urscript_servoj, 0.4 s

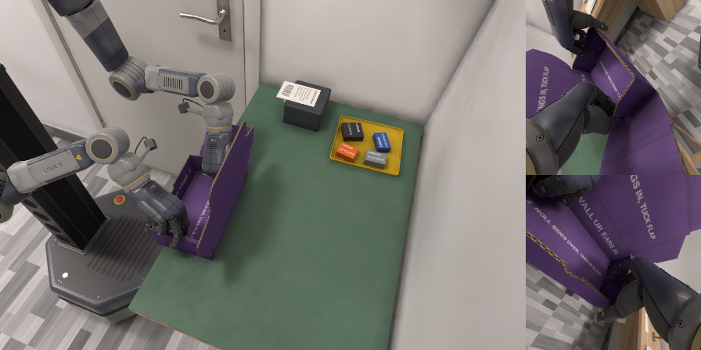R joints -23 8 -9 100 -36 -80 21, 466 -114 865, 8 -38 -92, 100 4 7, 46, tips 15 -6 124, 20 72 125, 9 39 62, -10 70 125, -21 37 55. L joints 7 24 -15 81 36 -83 -85, 515 88 840, 30 9 -95, -2 100 9, 0, tips 15 -38 123, 21 -51 126, 4 -49 125, -12 -46 120, -27 -48 108. Torso joints 621. Base. Camera 779 -390 1605, -19 56 -81, 94 35 2
servoj([-0.4057, 0.1378, -0.1582, 1.7452, -0.6284, -1.3925, 0.3645]) # right
rq_move(134) # right
set_thumb([0.015, -0.006, 0.124]) # right
set_index([0.020, 0.072, 0.125]) # right
set_middle([0.009, 0.039, 0.062]) # right
set_ring([-0.010, 0.070, 0.125]) # right
set_little([-0.021, 0.037, 0.055]) # right
servoj([0.1255, 0.4129, -0.2703, 1.4161, 0.6212, -1.4437, -1.4816]) # left
rq_move(255) # left
set_thumb([0.015, -0.038, 0.123]) # left
set_index([0.021, -0.051, 0.126]) # left
set_middle([0.004, -0.049, 0.125]) # left
set_ring([-0.012, -0.046, 0.120]) # left
set_little([-0.027, -0.048, 0.108]) # left
set_torso([0.621])
set_base([0.000, 0.000, 0.0000])

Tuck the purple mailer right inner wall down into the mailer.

servoj([-0.4247, 0.1355, -0.1905, 1.6708, -0.7464, -1.3971, 0.3262]) # right
rq_move(121) # right
set_thumb([0.016, -0.004, 0.124]) # right
set_index([0.019, 0.081, 0.124]) # right
set_middle([0.004, 0.043, 0.068]) # right
set_ring([-0.006, 0.068, 0.125]) # right
set_little([-0.020, 0.037, 0.055]) # right
servoj([0.1234, 0.4149, -0.2721, 1.3927, 0.6189, -1.4366, -1.4884]) # left
set_thumb([0.014, -0.066, 0.110]) # left
set_index([0.019, -0.030, 0.115]) # left
set_middle([0.004, -0.047, 0.124]) # left
set_ring([-0.011, -0.041, 0.118]) # left
set_little([-0.028, -0.048, 0.109]) # left
set_torso([0.620])
set_base([0.000, 0.000, 0.0001])
